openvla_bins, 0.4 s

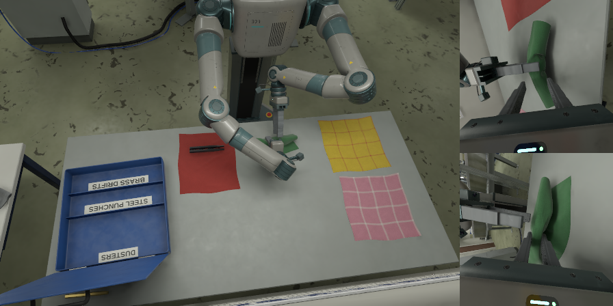R 175 -51 1288, -11 -43 89, 4 90 44, 24. L 218 -92 1274, 5 95 31, -11 -30 95, 58. Base. Camera 2045, 4 -45 -89

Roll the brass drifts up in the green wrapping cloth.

128 128 128 129 128 128 31 127 128 129 127 128 128 115 128 128 128
